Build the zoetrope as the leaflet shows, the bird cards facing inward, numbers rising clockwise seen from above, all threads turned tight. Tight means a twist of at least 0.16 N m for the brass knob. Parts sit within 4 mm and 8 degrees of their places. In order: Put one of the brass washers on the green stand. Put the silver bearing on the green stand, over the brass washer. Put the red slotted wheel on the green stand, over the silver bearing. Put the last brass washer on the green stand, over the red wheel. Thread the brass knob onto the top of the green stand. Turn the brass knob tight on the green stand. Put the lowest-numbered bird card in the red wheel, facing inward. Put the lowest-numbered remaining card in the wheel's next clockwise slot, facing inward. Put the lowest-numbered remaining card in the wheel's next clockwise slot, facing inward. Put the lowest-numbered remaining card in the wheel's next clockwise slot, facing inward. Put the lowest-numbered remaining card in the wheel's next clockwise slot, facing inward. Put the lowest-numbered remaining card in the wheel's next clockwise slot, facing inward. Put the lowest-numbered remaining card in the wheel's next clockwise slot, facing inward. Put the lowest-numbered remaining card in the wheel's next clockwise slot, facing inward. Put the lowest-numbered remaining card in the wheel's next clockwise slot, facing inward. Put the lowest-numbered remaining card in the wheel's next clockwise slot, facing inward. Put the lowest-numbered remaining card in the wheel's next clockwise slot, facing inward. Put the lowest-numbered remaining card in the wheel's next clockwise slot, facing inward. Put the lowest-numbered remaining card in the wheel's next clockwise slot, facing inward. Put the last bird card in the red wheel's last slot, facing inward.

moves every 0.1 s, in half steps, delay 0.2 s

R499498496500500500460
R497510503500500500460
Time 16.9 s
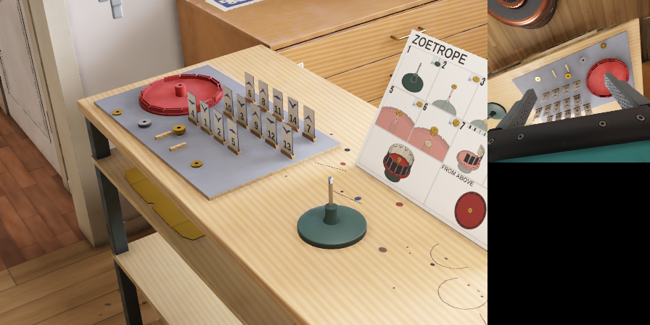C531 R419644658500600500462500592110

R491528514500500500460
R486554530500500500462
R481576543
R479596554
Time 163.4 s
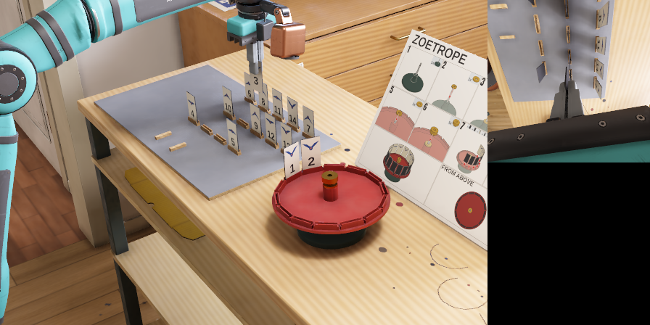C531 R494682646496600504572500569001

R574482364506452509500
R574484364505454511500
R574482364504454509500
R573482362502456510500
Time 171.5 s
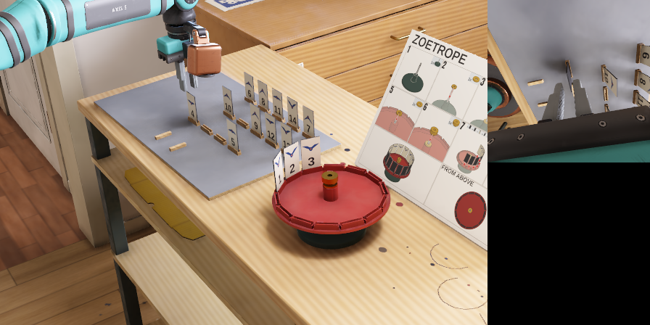C531 R453701675500600500584500554016

R499498496
hold
R499498496
R501498494
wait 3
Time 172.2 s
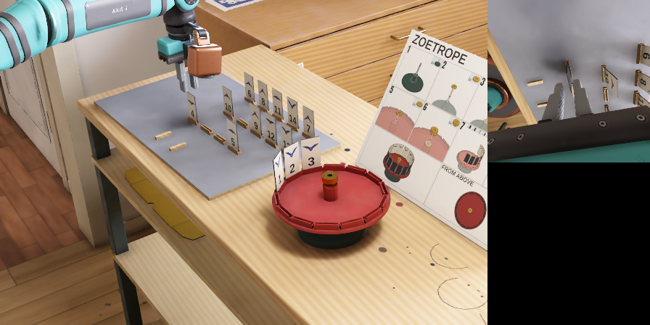C531 R453701674500600500584500554016

R499500496
R500512498
R500526498
R500538498
R500542498500502500500
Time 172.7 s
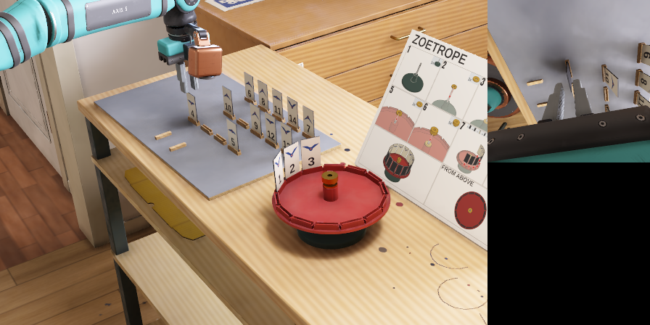C531 R453702674500600500584500554016

R499536496
R500530498
hold
R500506498
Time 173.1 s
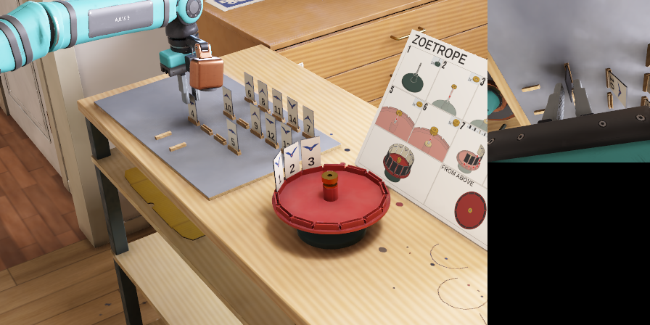C531 R453710674500600500585500553016

hold
hold
hold
R498496498500500500484
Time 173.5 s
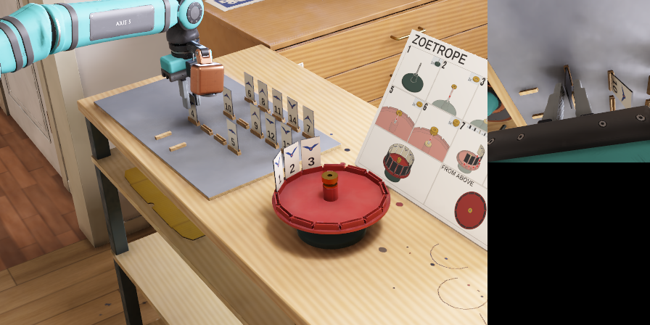C531 R453712674500600500585500553016

hold
hold
hold
R499484496
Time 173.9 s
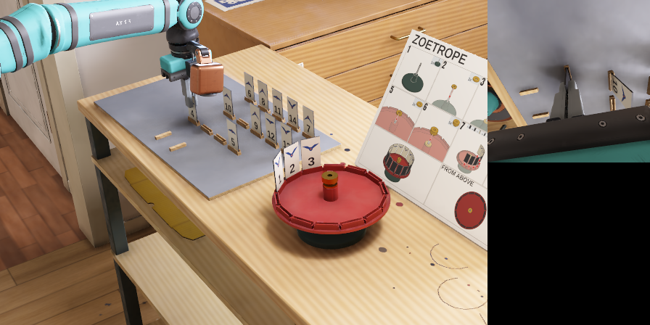C531 R453712674500600500585500553002

R499462496
R499430496
R500398498
R509382488502496500500
R527380465502492502500
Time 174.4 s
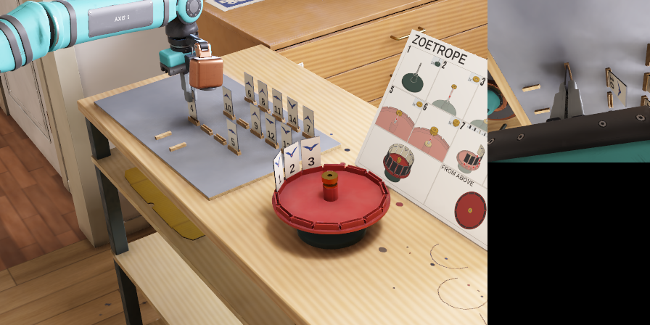C531 R453707674500600500585500553001

R551402435503486503500
R572436410505480503500
R588466392505474503500
R594480382505470505500
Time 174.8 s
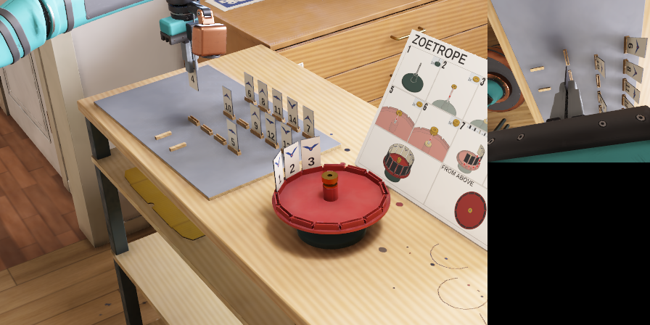C531 R458687669499600501582500557001

R594484382505468505500
R594486382505466505500
R594484382505464505500
R594486380506462507500
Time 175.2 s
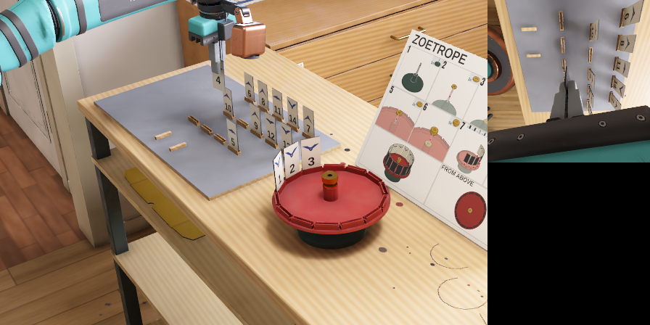C531 R474682650496600504571500570001

R596486382504462507500
R594486382504462507500
R594486382504462507500
R594486380504464507500
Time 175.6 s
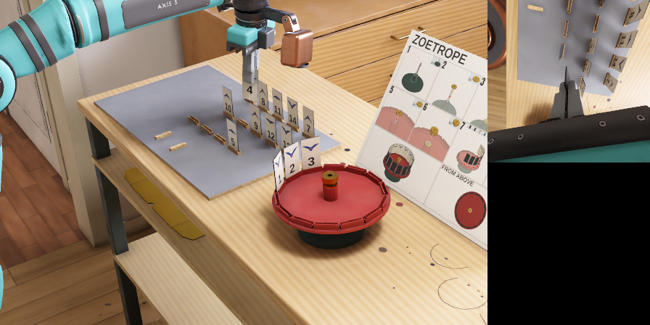C531 R492679629490599506553500585001

R594486380501466506500
R594486380501468506500
R589488387501472506500
R583488395501476506500
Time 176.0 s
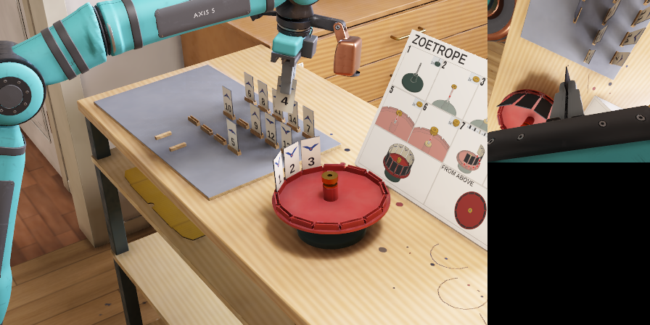C531 R509677609484599506532499595001

R568492413499484504500
R552494433498490502500
R533498458
hold
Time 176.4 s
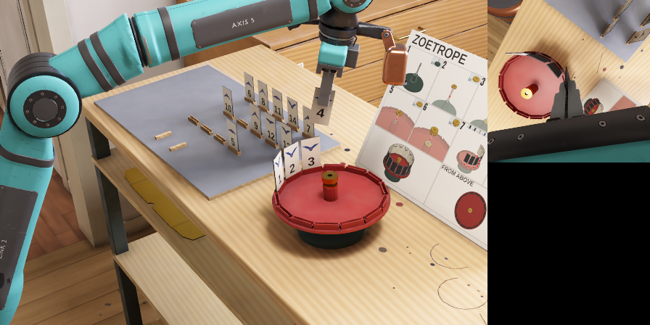C531 R525675590480598504517499598001

hold
hold
R498498500
hold
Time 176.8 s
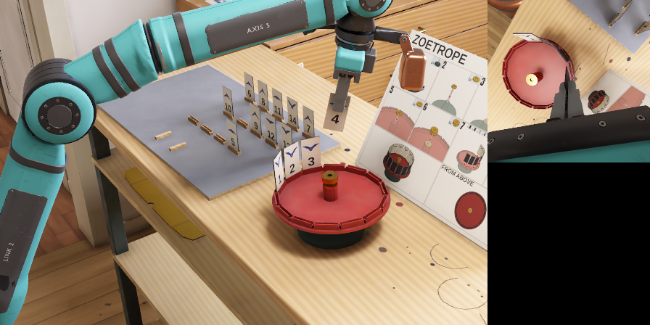C531 R529675584479598504515500599001

R497498503
R497498505
hold
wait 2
R496516501
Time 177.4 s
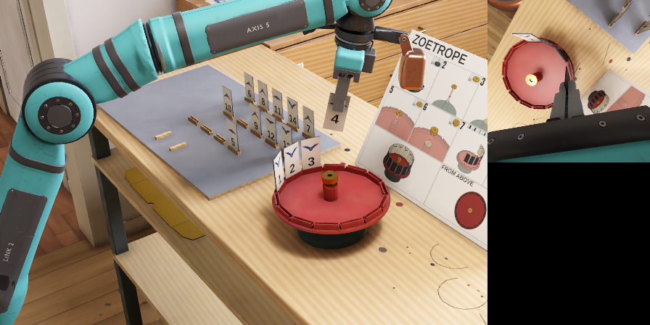C531 R530675585479598503515500599001

R496538501
R498562502
R498574500
R498570500
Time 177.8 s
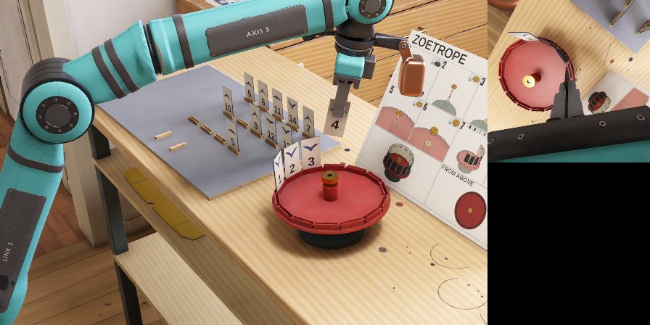C531 R529680585479598503515500599001

R496556501
R496538501
R498526500
R498518500
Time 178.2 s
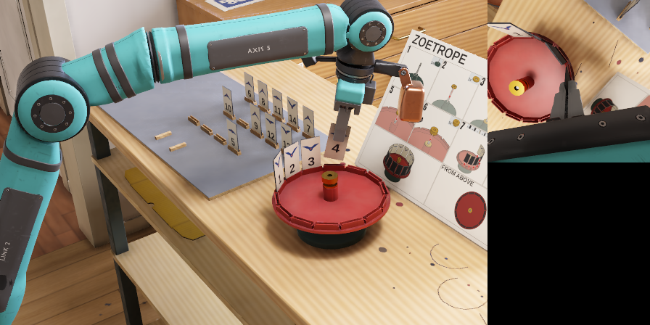C531 R529692585479598503515500599001

R498512500
R500506500500502498500
R500502500500504498500
R498500500497504488500
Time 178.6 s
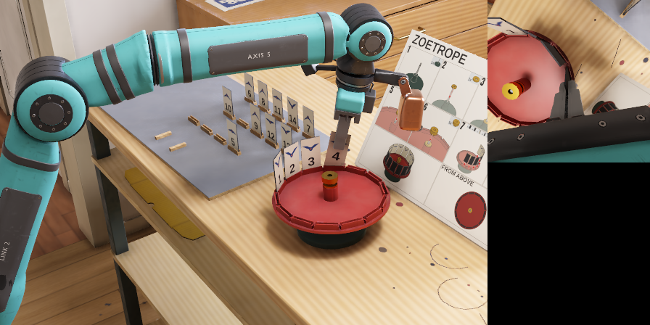C531 R529696585479598503515500599001

R494500501495504479500
R488500503495504470500
R484502504495502468500
R482502504497494476500
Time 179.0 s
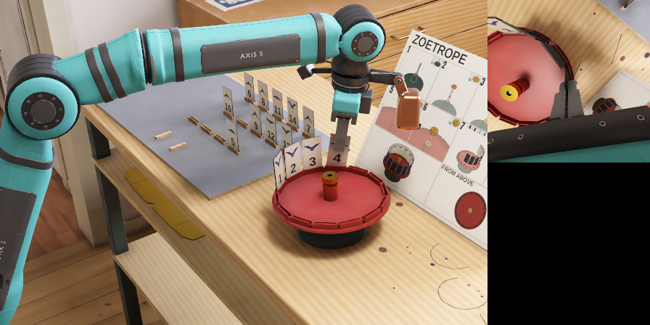C531 R529697585487599502518500598001

R480500504497484486500
R472498502499470496500
R462498503500458500500
R453496500500448500500
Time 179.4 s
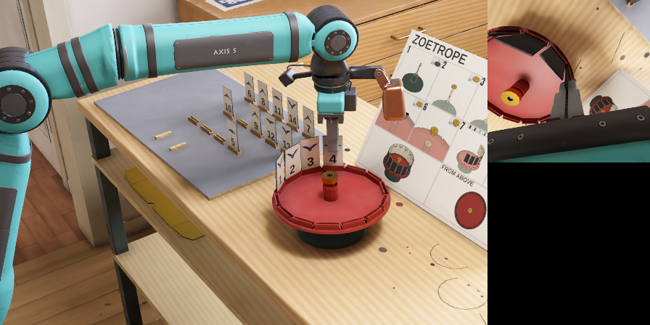C531 R527697585500600500513500599001

R452496498500448500500
R462498496500458500500
R472498496500470500500
hold
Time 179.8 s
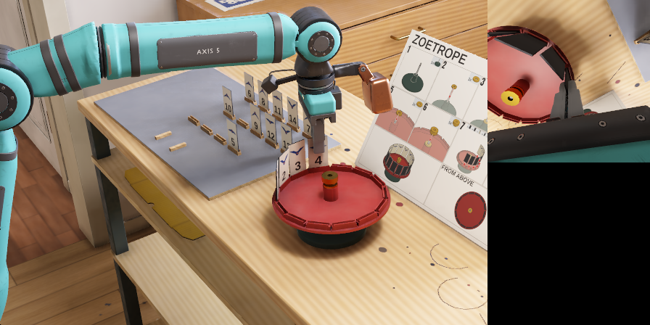C531 R519697585500600500482500598001

hold
hold
hold
R498496500500500500515
hold
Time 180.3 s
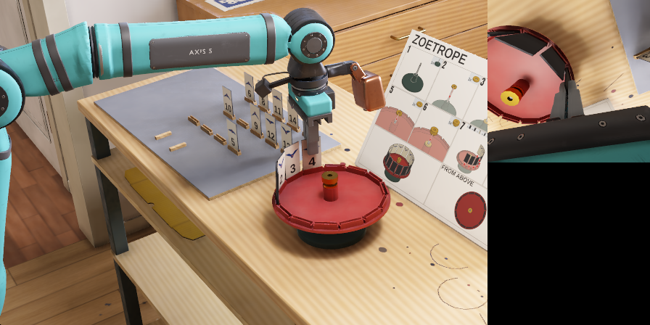C531 R517697585500600500473500596001

hold
hold
R496484499
R496462499
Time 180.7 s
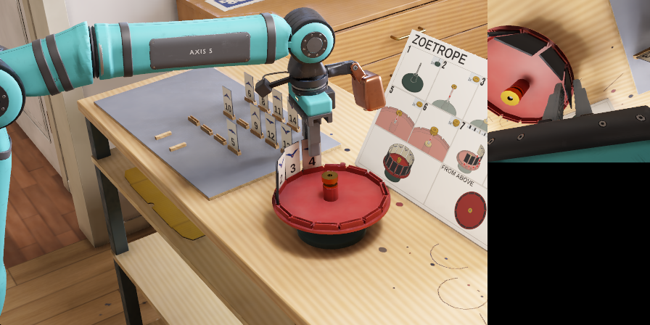C531 R517697585500600500473500596016

R492434508500504500500
R483412522500510500500
R464414549500528500500
R438432580500548500500
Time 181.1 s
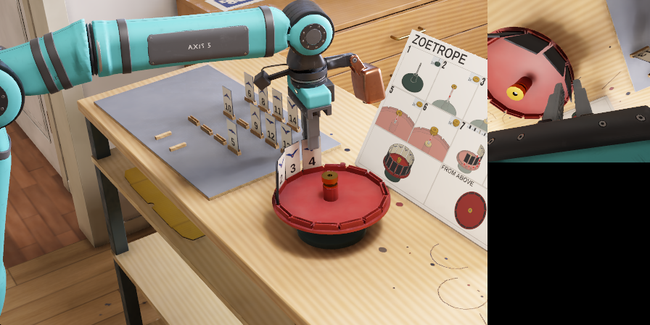C531 R516692585500600500473500596016

R419462604500568500500
R412486616500580500500
R410508619500586500500
R412528616502590500500
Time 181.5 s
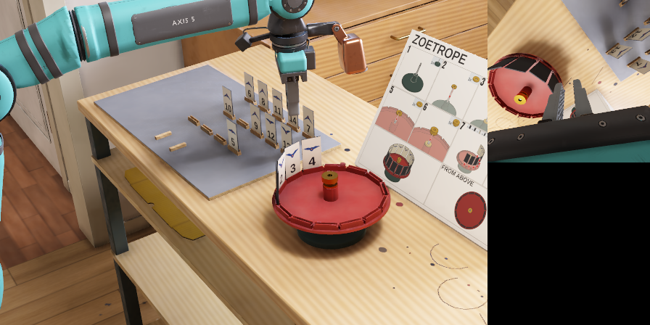C531 R507679597500600500499500600016

R413546612502590500500
R418560607502588500500
R426568597502578502500
R435570584500564502500
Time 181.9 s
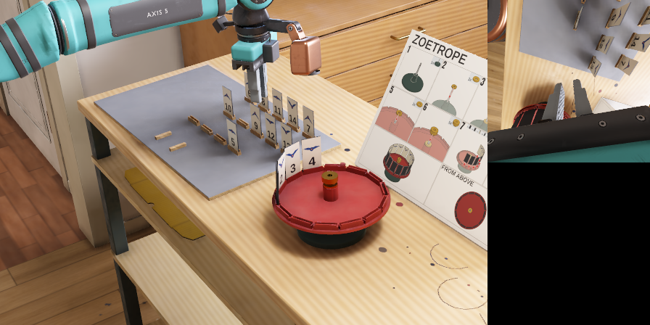C531 R491683618501600500552500586016

R449564565500544502500
R468556540500524500500
R484540520
R493520506502502500500
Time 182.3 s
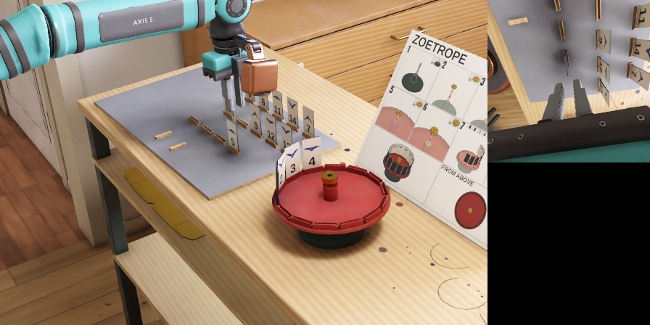C531 R479696634500600499582500557016

hold
hold
hold
hold
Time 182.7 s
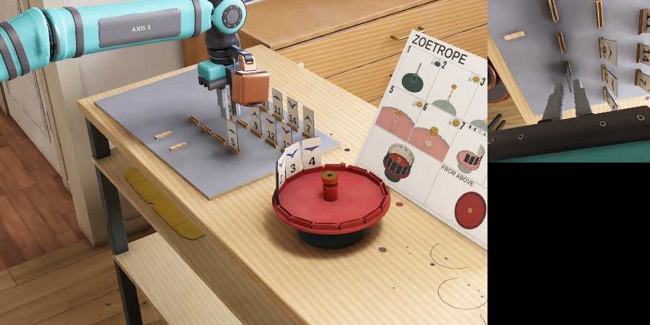C531 R477701637500600500585500553016

hold
hold
R499498496
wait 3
R500512498
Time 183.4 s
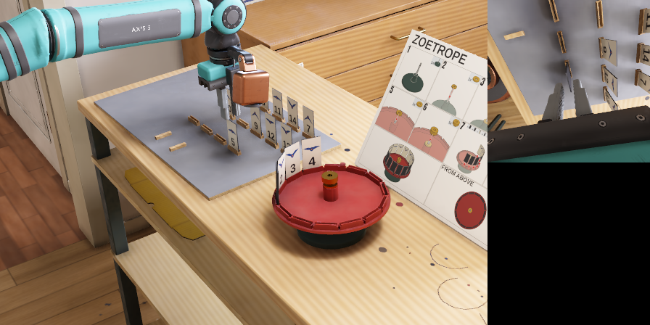C531 R477701636500600500585500553016

R500526498
R500540498
R497542497
R498538498
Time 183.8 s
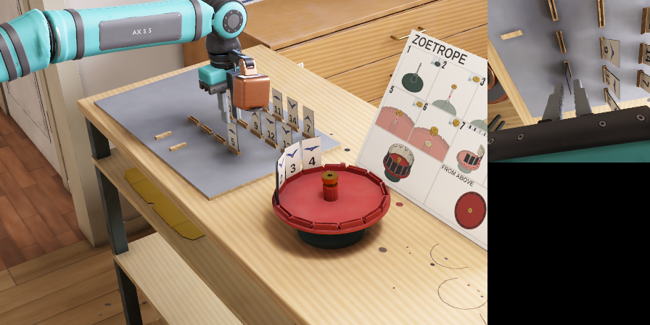C531 R477705636500600500585500553016

R497530497
R500516498500498500500
hold
hold
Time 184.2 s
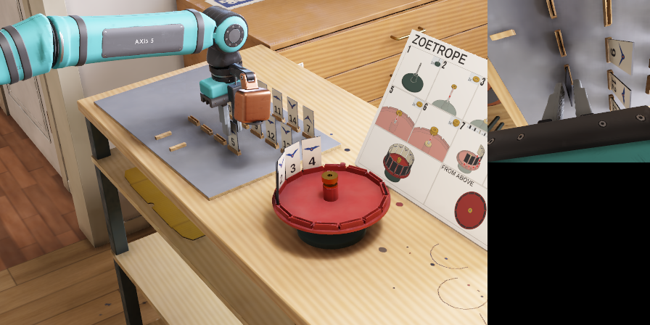C531 R477712636500600500585500553016

hold
R498498498500500500484
hold
hold
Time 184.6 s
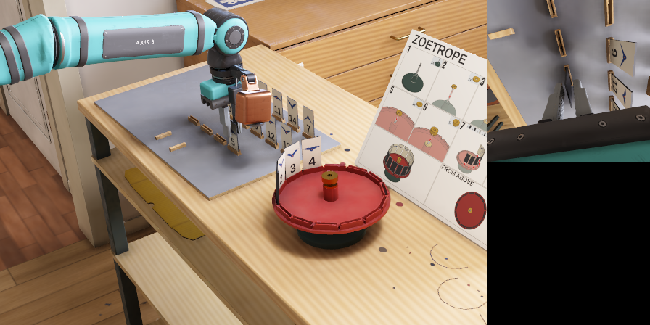C531 R477712636500600500584500554015

hold
R498494498
R498474498
R498448498
R500414498
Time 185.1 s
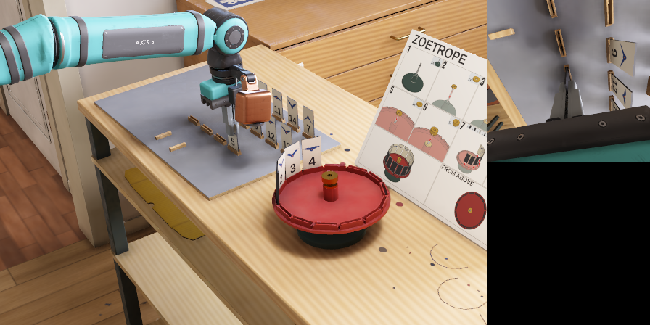C531 R477712636500600500584500554001

R503392495
R516382482502494502500
R537386463503486503500
R563412434505472505500
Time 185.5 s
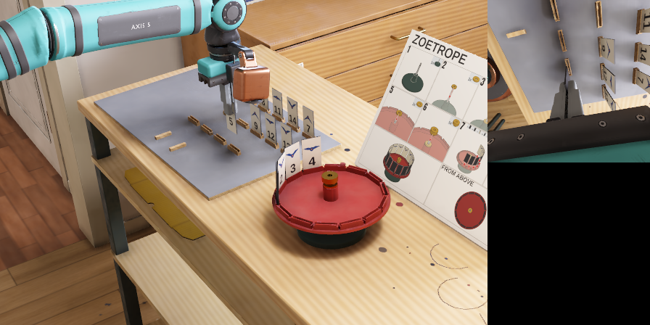C531 R478697636500600500584500554001

R585444415508460506500
R598466400510452508500
R602476397510446510500
R601478395509444510500
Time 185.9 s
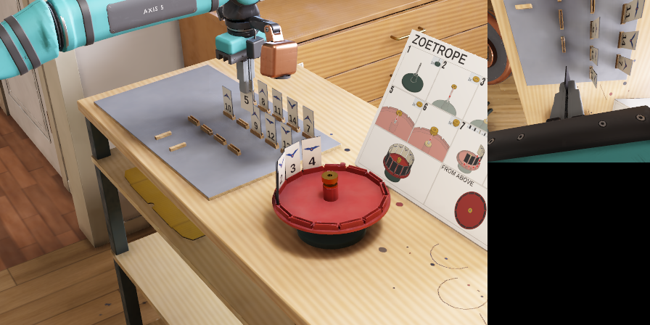C531 R489682625496600503573500569001

R599480395507442511500
R599480395505446511500
R597478396505448511500
R592480401502456510500
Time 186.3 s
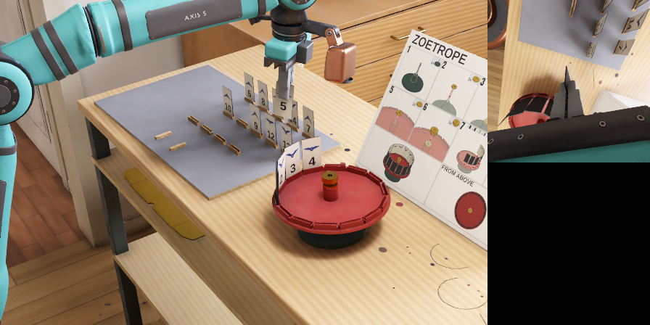C531 R508678606488599506544500590001

R581484412502466508500
R563490432501478506500
R545494453
R525496474
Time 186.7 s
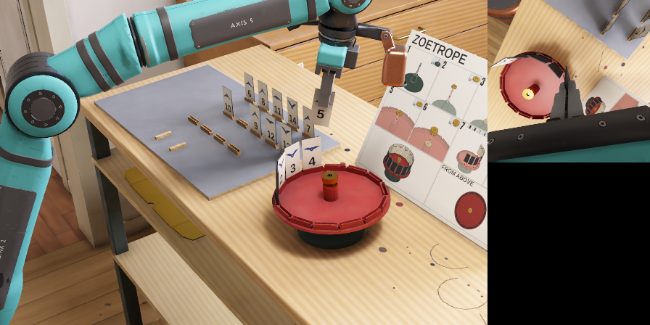C531 R525675589480598504520500598001

R510496490
hold
hold
hold
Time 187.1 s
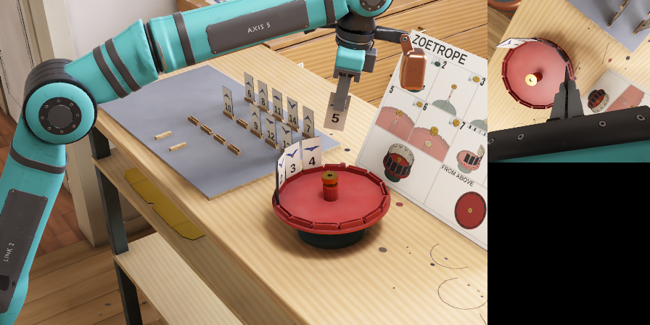C531 R530675584479598504517499599001

hold
hold
R497498503
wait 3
R496516501
R496538501500498500500
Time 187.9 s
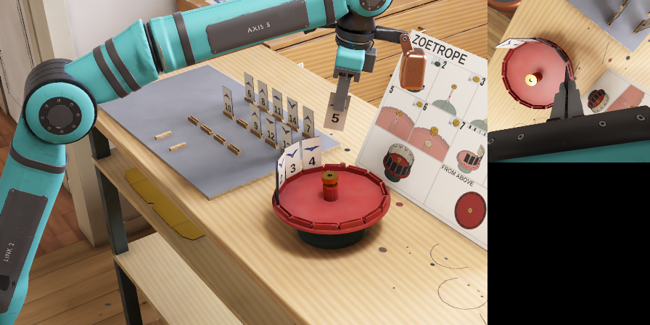C531 R530675585479598504517500599001

R496564501
R496574501
R498570500
R498556500
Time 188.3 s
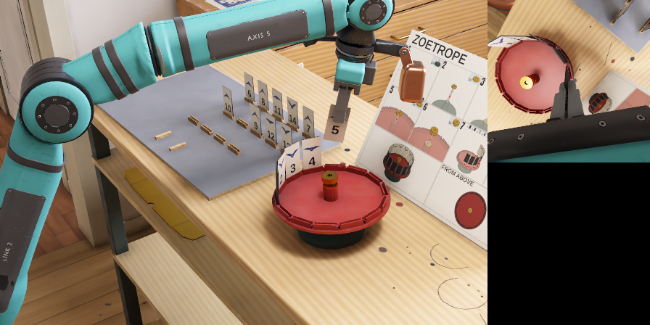C531 R530683585479598504516500599001

R498538500
R496526501
R498516500
R498512500
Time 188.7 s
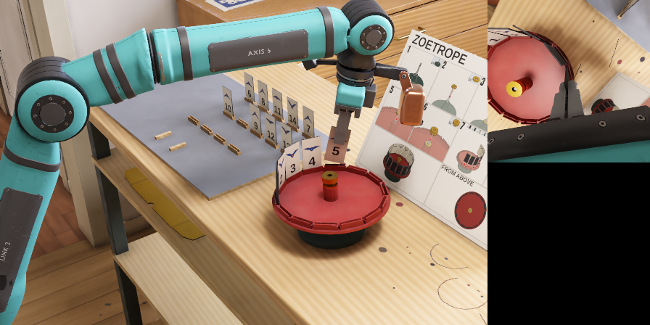C531 R530693585479598504516500599001

R500506500500502498500
R500502500500506498500
R498500500497506488500
R494500501495504479500
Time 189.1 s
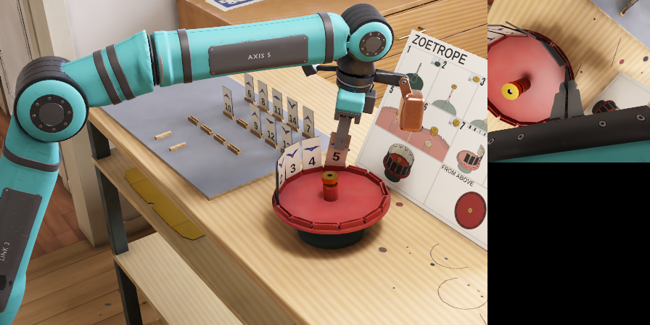C531 R530696585479598504516500599001

R486502503493502471500
R484502504493502469500
R482502504495496477500
R480500504497486488500
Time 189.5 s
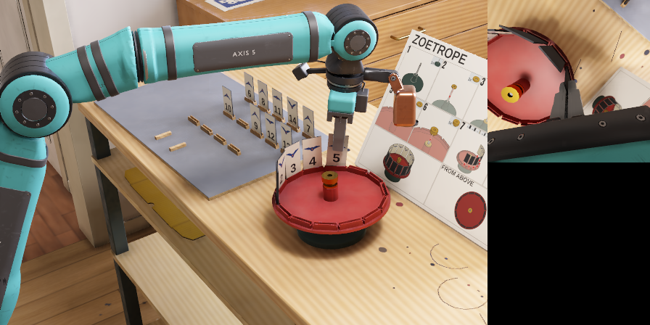C531 R529697585492600501519500598001

R470498503499468496500
R462498503500454500500
R451496501500446500500
R450496497502446500500
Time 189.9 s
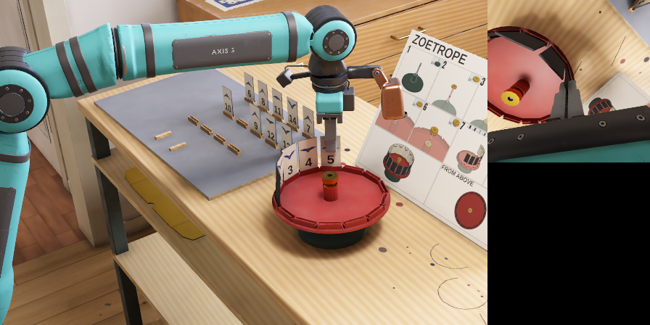C531 R525697585500600500507500600001

R460498497502458500500
R472496496500470500500
hold
R494498499500494500500
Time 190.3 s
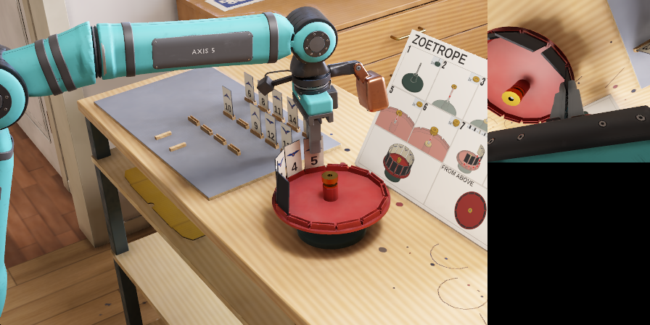C531 R517697585500600500477500597001

hold
hold
hold
hold
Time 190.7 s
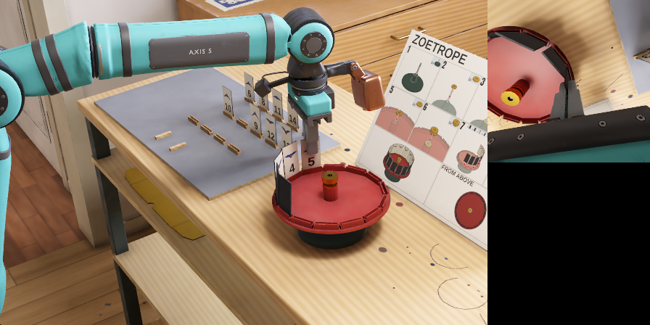C531 R517697585500600500473500596001

R498496500500500500515
hold
hold
hold
R496484499
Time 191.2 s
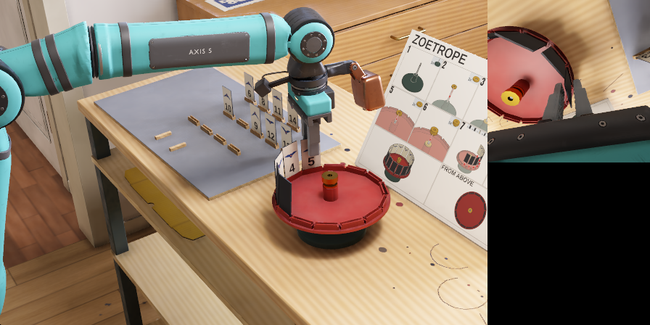C531 R517697585500600500473500596016

R496460499
R495428507500502500500
R492402520500506500500
R486408555500514500500
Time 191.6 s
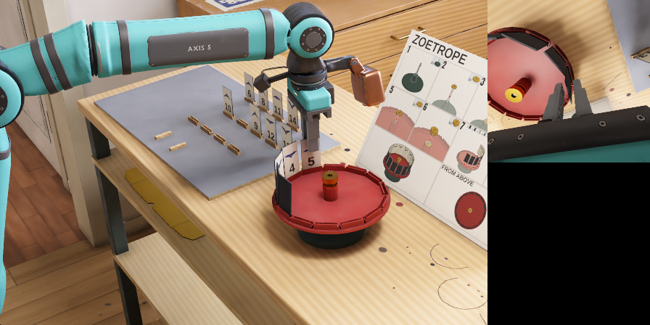C531 R516693585500600500473500596016

R473444596500526500500
R465484633500536500500
R460510651500544500500
R459520653500548500500
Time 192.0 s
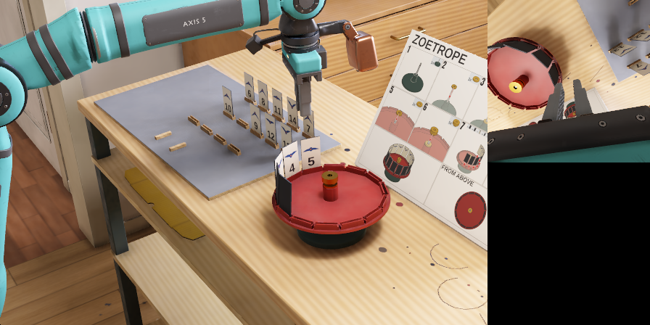C531 R513680596500600500483500599016

R458524651500554500500
R458526651500556500500
R460526651502558500500
R460526651502558500500
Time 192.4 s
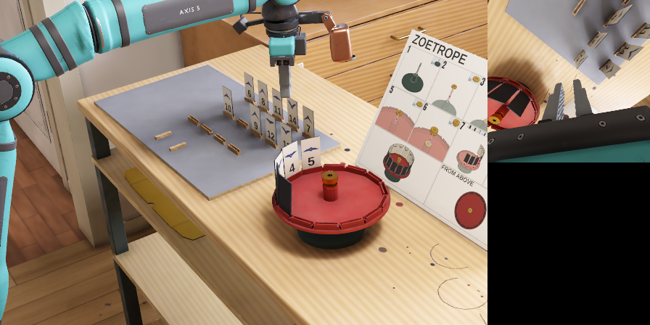C531 R506683623500600499515501599016

R460524651502558500500
R460526651502558502500
R460524651502556502500
R460526649502554500500
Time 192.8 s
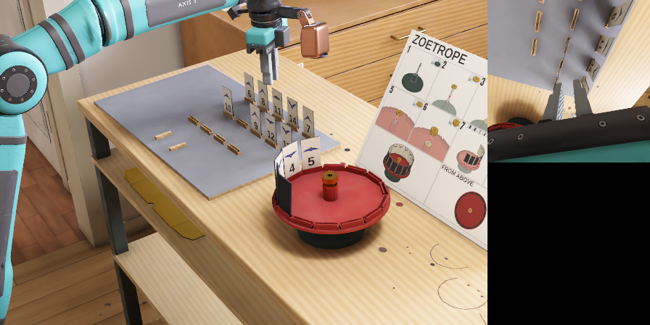C531 R499688651500600499549500587016

R458524649502550500500
R460526642502544500500
R466530629502536502500
R474534600500526502500
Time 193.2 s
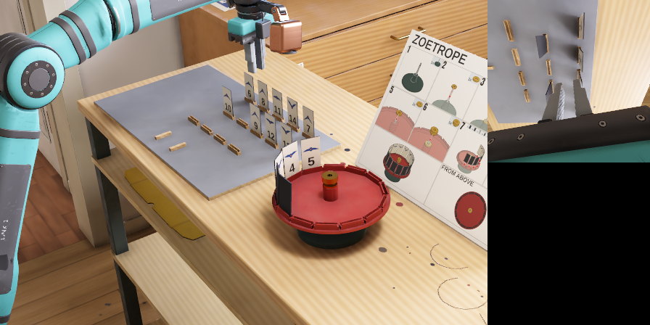C531 R492693674501600499572500569016

R482538566500514502500
R489530533502506500500
R494516512502502500500
hold
